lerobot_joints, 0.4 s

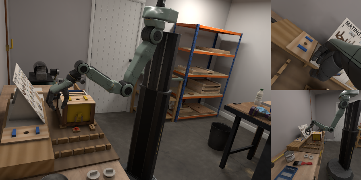R joints 21 17 104 -4 -85 6, 636 -207 199, 0 1 -100, 89 -46 0, 28, tips 19 33 148, 31 80 150, 8 80 150, -13 48 80. Torso joints 826. Base. Camera 1266 690 679, -81 -51 -29, -57 81 15
{"j1.pos": 21.0, "j2.pos": 17.5, "j3.pos": 103.8, "j4.pos": -3.6, "j5.pos": -84.7, "j6.pos": 5.6, "grip.pos": 24, "thumb_x.pos": 19.2, "thumb_y.pos": 32.5, "thumb_z.pos": 148.3, "index_x.pos": 30.8, "index_y.pos": 79.7, "index_z.pos": 149.7, "middle_x.pos": 8.3, "middle_y.pos": 79.9, "middle_z.pos": 149.8, "ring_x.pos": -13.4, "ring_y.pos": 48.4, "ring_z.pos": 79.6, "t1.pos": 826.1, "forward.pos": 0.0, "left.pos": 0.0, "turn_left.pos": 0.0}

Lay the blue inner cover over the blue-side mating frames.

{"j1.pos": 16.6, "j2.pos": 26.5, "j3.pos": 84.1, "j4.pos": -6.4, "j5.pos": -73.8, "j6.pos": 10.7, "grip.pos": 24, "thumb_x.pos": 19.3, "thumb_y.pos": 32.4, "thumb_z.pos": 148.3, "index_x.pos": 30.8, "index_y.pos": 79.7, "index_z.pos": 149.7, "middle_x.pos": 8.3, "middle_y.pos": 80.0, "middle_z.pos": 149.8, "ring_x.pos": -13.4, "ring_y.pos": 48.4, "ring_z.pos": 79.9, "t1.pos": 826.1, "forward.pos": -0.2, "left.pos": 0.0, "turn_left.pos": 0.0}
